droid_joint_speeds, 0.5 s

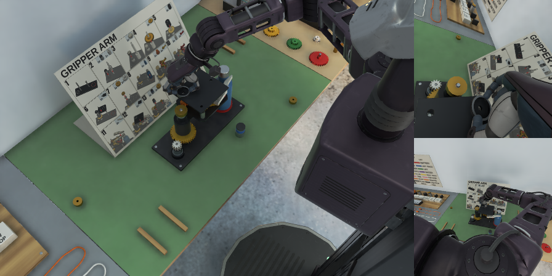R joints 77 45 -92 100 72 -49 17, 513 -95 177, -10 -3 -99, 73 68 -9, 19, tips 14 17 91, 14 60 92, 5 38 53, -8 36 47, -18 35 43. Torso joints 717. Base. Camera 71 415 1022, 31 -43 -85, -82 -58 0

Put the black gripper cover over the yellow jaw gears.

[-0.02, 0.00, 0.00, 0.00, -0.03, 0.02, 0.01, 0.95, 0.000, 0.000, 0.000, 0.000, 0.000, 0.000, 0.000, 0.000, 0.000, 0.000, 0.000, 0.000, 0.000, 0.000, 0.000, 0.000, 0.000, 0.000, 0.000]
